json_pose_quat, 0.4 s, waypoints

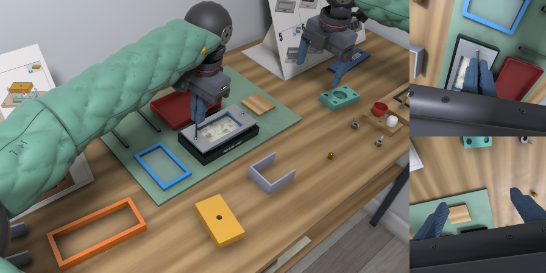R 718 -489 138, 0 0 -100, -100 -1 0, 100. L 771 -154 120, 0 5 -100, 99 13 1, 4. Base. Camera 302 246 667, 53 -48 -70, -63 -78 6
{"right": {"position": [0.718, -0.489, 0.138], "rotation": [0.002, -0.710, 0.705, -0.001], "gripper": 0.100}, "left": {"position": [0.771, -0.154, 0.120], "rotation": [0.015, -0.659, -0.752, -0.018], "gripper": 0.004}, "base": [0.000, 0.000, 0.000]}

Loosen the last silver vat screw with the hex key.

{"left": {"position": [0.769, -0.152, 0.120], "rotation": [0.006, -0.921, -0.388, -0.022], "gripper": 0.000}}
